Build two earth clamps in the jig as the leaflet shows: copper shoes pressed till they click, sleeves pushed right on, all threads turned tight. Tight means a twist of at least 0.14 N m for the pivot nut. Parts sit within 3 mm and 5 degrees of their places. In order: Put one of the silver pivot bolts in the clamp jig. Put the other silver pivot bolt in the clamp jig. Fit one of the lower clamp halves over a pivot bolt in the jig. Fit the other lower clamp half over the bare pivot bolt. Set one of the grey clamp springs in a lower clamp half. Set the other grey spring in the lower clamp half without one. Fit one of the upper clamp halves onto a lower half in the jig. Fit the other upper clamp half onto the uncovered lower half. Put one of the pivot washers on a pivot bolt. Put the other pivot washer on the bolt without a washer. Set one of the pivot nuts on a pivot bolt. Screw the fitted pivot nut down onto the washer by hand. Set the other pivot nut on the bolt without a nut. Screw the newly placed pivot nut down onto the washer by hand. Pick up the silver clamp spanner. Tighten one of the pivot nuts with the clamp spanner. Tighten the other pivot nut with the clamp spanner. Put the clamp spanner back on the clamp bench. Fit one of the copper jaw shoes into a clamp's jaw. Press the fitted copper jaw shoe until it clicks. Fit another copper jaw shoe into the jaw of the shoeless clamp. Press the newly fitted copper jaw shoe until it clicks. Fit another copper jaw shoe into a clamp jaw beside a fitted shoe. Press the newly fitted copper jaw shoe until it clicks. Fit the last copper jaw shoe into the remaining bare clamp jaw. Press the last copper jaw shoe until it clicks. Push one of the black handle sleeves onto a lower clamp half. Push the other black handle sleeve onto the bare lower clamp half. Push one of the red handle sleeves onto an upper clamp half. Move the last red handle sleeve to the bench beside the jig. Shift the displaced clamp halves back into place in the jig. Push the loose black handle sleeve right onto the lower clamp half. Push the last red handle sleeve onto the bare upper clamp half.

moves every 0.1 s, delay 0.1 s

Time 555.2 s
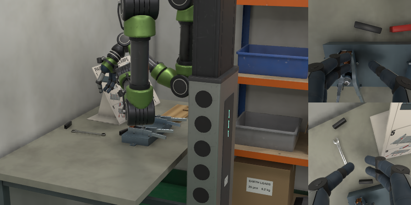C516 R442643788476597508563509577019t500481646i512518647m488518646e532629756 L478671757500600499549501587031t500525645i512476646m488477646e484629659

L500503500500496500500
L499503500500492500500
L499503500500489500500
L498503500501489500500i500500501m500499501
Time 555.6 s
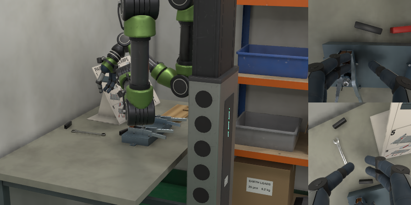C516 R442643787476597508563509577019t500481646i512518647m488518646e532629756 L478671757500600498545502589031t500525645i512476646m488477646e484629658

hold
L500505499
L500507499i500499501m500499501
L500509498500500500500m500498501
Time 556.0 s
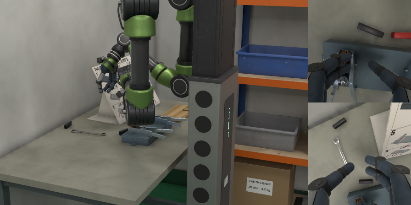C516 R442643787475597508563509577019t500481646i512518647m488518646e532629756 L478671758499600499537501593031t500525645i512477646m488477646e484629658

L500511498
L501513498i500498501
L501514499
L501515499i500498502
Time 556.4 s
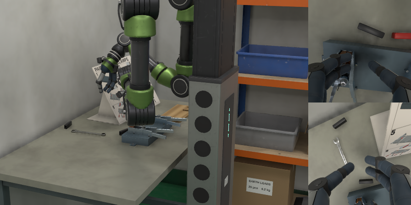C516 R442643787475597508563509577019t500481646i512518647m488518646e532629755 L478671757499600498538502593031t500525645i512476645m488476645e484629658

L501515498501501499500
L500516498m500498503
Li500498503
hold
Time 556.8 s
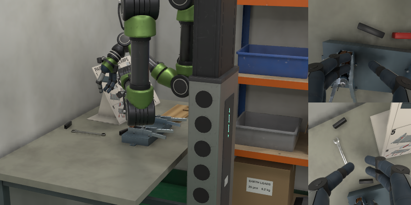C516 R442643787475597508563509578019t500481646i512518647m488518646e532629755 L478672757499600498538502592031t500525645i512476645m488476645e484629658

Lm500498504
Li500498504m500497504
hold
Lm500497504
L500515498
L500513498i500497503
L500508498i500497503
L500503498m500496503
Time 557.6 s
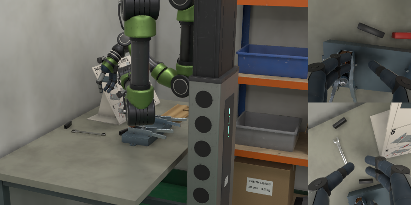C516 R442643787475597508563509577019t500481646i512518647m488518646e532629756 L478671758499600498538503592031t500525645i512477647m488477647e484629659

L500498498
L500496497501501499500
L499494493501503500500i500497501
L497493488501506500500i500499499m500498500
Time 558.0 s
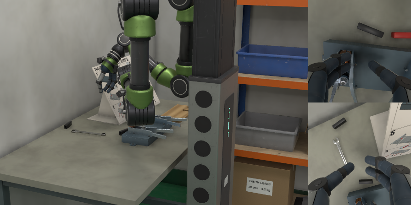C516 R442643788476597508563509577019t500481646i512518647m488518646e532630756 L477670757499600498539502592033t500525645i512475649m488474649e484630658

L496493485501507500500i500501498m500502498
L496496486i500502498
L497498490500504500500m500502498
L498499495
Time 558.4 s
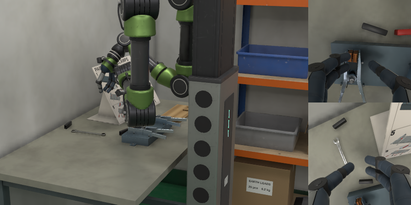C516 R442643787475597508563509577019t500481646i512518647m488518646e532629756 L476668753499600499545501589032t500525645i512476647m488475648e485629655

hold
hold
hold
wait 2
L501501499
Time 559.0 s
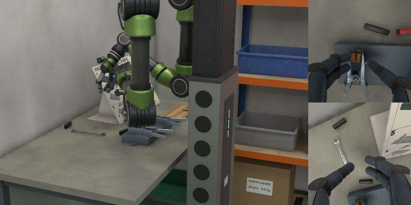C516 R442643787476597508563509577019t500481646i512518647m488518646e532629756 L475668752499600499546501589031t500525645i512476647m488476647e485629654

hold
hold
hold
R500500490501495502500t500496500i500504500m500504500 L497491494501500500500
R499500479502488504500t500494500i500505500m500505500 L491482487503500501500
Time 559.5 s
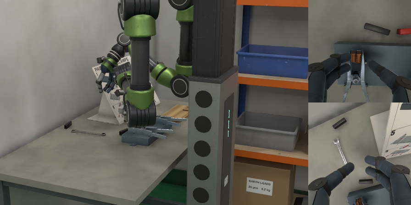C516 R442643787475597508562509578020t500481646i512518647m488518646e532629755 L475668752499600499546501589031t500525645i512476647m488476647e485629654

R496500461504477508500t500495500 L479472473505500503500
R495500446506468511500 L469469461508500505500
R493500435509462514500 L461477450510500506500
R494500434510462515500 L457487446511500506500
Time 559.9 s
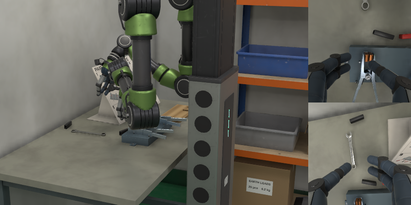C516 R440643771463593505532508594029t500476646i512523647m488522646e538629753 L466659741495600508546495588031t500525645i512476647m488476647e489628644

R495499444509468513500 L456496445510500506500
R497500459507477510500 L458499448510500507500
R498500477504487506500 L466500458508500506500
L476500470506499505500
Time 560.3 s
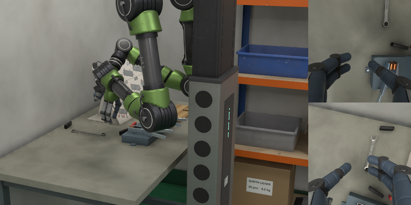C516 R437643755450587500501501600030t500476646i512523647m488523646e542629753 L451658724489597520547487587031t500525645i512476647m488476647e503625634

L487500483
hold
hold
hold
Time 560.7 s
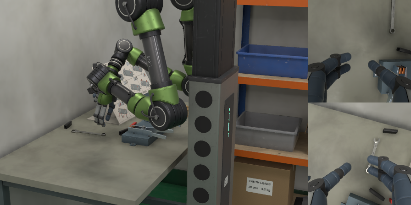C516 R437643755450586499500501600030t500476646i512523647m488523646e542629753 L447658720487597522547486587031t500525645i512476647m488476647e508624634

L500500500
hold
hold
hold
R501500501 L500500500
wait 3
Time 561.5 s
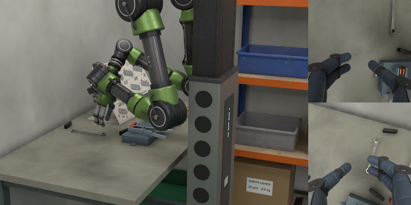C516 R437643755450586499500501600030t500476646i512523647m488523646e542629753 L447658720487597522547486587031t500525645i512476647m488476647e508624634

hold
B500494500
B500482501
B500469502
B500458502
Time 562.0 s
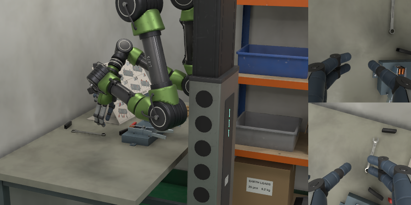C516 R439643760450587500500500600030t500476646i512523647m488523646e545629759 L449658725487596523546486587031t500525645i512476647m488476647e510624640

B500449502
B501442502
B501438502
B500436503
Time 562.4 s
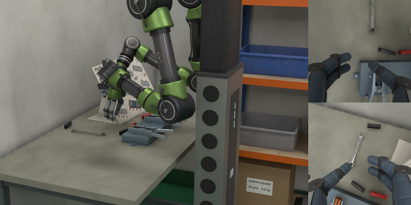C516 R448643780450586499499501600030t500476646i512523647m488523646e554629781 L458658745486597522546486588031t500525645i512476647m488476647e521624662

B500437503
B500440503
B500446502
L500500499 B500455502
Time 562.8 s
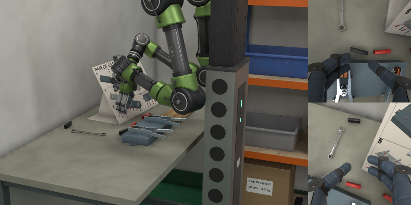C516 R460643806450586498498501600030t500476646i512523647m488523646e564629805 L470658771486597522545487588031t500525645i512476647m488476647e532624686

B500466501
B500477501
B500489501
hold
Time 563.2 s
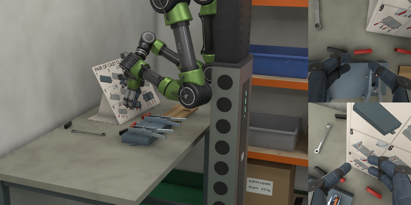C516 R464643816450586498498501600030t500476646i512523647m488523646e569629815 L475658781486597522545487588031t500525645i512476647m488476647e537624696

R499499497
hold
hold
hold
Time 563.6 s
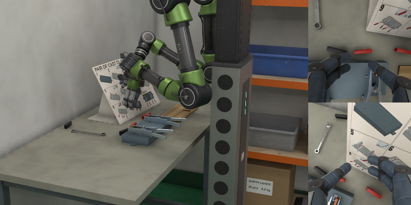C516 R463643814450587498498500600030t500476646i512523647m488523646e568629815 L474658779486597522545486588031t500525645i512476647m488476647e536624695

hold
hold
hold
hold
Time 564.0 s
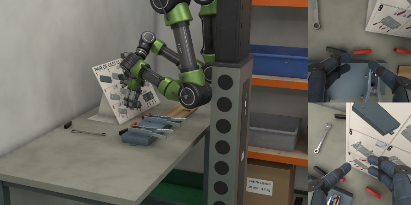C516 R464643815450586498498501600030t500476646i512523647m488523646e568629815 L474658780486597522545486588031t500525645i512476647m488476647e537624695

R500496510500501501500
R500490522500502502500
R499478541500505504500
R497466555500508505500
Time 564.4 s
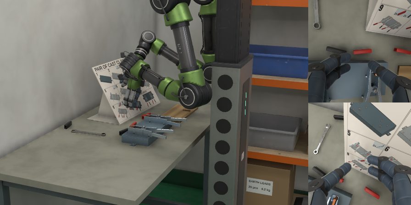C516 R464641819449586499499501600030t500476646i512523647m488523646e567629815 L474658780486597522545486588031t500525645i512476647m488476647e537624695

R494456563500510506500
R493451565500511506500
R492451566499511506500
R491453568498512507500
